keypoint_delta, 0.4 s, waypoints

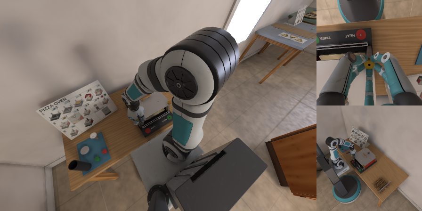R -139 665 336, 0 100 0, -90 0 43, 22, tips 0 -20 146, 18 -6 145, 11 15 146, -11 15 146, -17 -6 145. Base. Camera 845, 0 83 56, 100 0 0

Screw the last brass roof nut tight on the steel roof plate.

R500500500469499492531499509t500508496i492505495m494491494r506489494l509503495
